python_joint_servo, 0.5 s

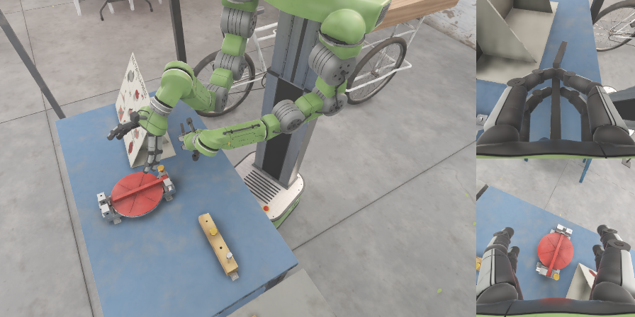R joints -20 31 35 77 112 129 -136, 693 -75 1126, 69 -14 -71, 4 -97 23, 126, tips 18 -74 147, 18 74 147, -18 74 147, -18 -74 147. L joints -25 -16 82 28 82 -104 42, 420 -169 891, -21 -74 -64, -96 28 0, 0, tips 18 5 144, 18 -6 143, -18 -12 147, -18 14 146. Torso joints 675. Base. Camera 898 476 1768, -49 -38 -79, -65 76 4
right.servo_j([-0.348, 0.544, 0.609, 1.352, 1.951, 2.243, -2.380])
right.gripper.move(0.126)
right.move_thumb(0.018, -0.074, 0.147)
right.move_index(0.018, 0.074, 0.147)
right.move_middle(-0.018, 0.074, 0.147)
right.move_ring(-0.018, -0.074, 0.147)
left.servo_j([-0.435, -0.271, 1.428, 0.494, 1.434, -1.816, 0.725])
left.gripper.move(0.000)
left.move_thumb(0.018, 0.005, 0.144)
left.move_index(0.018, -0.006, 0.143)
left.move_middle(-0.018, -0.012, 0.147)
left.move_ring(-0.018, 0.014, 0.146)
torso.move(0.675)
base.move(0.000, 0.000, 0.000)

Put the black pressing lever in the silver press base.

right.servo_j([-0.347, 0.544, 0.610, 1.353, 1.952, 2.243, -2.381])
left.servo_j([-0.436, -0.271, 1.429, 0.494, 1.433, -1.816, 0.726])
left.move_thumb(0.018, -0.001, 0.141)
left.move_index(0.018, 0.002, 0.139)
left.move_middle(-0.018, 0.005, 0.139)
left.move_ring(-0.018, -0.003, 0.139)
base.move(-0.001, 0.012, 0.064)
